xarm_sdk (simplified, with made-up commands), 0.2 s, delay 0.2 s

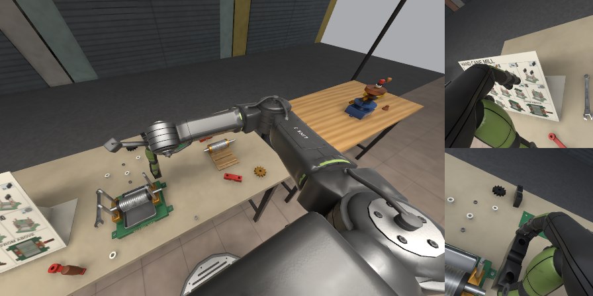R 494 29 1000, 3 27 -96, 100 -4 2, 77, tips 15 2 125, 23 94 126, 6 94 125, -11 43 56, -22 42 51. L 413 336 1153, 0 0 -100, -83 -56 -1, 96, tips 15 10 123, 24 -103 125, 6 -104 125, -10 -40 66, -21 -40 59. Base. Head -28 47. Camera 94 -36 1419, 60 -32 -73, -47 -88 0
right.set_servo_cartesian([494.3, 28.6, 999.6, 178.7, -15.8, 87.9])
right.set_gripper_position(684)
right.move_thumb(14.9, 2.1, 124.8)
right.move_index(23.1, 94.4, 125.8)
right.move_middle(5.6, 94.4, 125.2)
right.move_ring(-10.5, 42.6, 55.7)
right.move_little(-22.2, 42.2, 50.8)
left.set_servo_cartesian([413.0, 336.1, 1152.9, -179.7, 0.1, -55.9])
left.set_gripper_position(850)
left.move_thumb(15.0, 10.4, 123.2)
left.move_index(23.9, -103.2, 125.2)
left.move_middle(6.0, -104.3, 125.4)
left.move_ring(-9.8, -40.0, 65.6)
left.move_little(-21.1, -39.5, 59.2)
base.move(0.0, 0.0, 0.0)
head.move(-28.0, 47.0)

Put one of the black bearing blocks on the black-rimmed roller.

right.set_servo_cartesian([459.2, 52.9, 1029.5, 178.9, -15.9, 91.5])
right.set_gripper_position(554)
right.move_thumb(18.1, 52.2, 114.6)
right.move_index(22.0, 68.3, 125.6)
right.move_middle(5.4, 68.0, 121.2)
right.move_ring(-10.8, 42.8, 55.4)
right.move_little(-21.8, 42.1, 50.8)
left.set_servo_cartesian([413.1, 337.0, 1152.5, -179.7, 0.1, -55.9])
left.move_index(23.1, -104.3, 124.4)
left.move_middle(5.9, -105.1, 125.2)
left.move_ring(-9.9, -40.2, 65.4)
left.move_little(-20.8, -39.5, 59.2)
base.move(0.1, -0.1, 0.0)
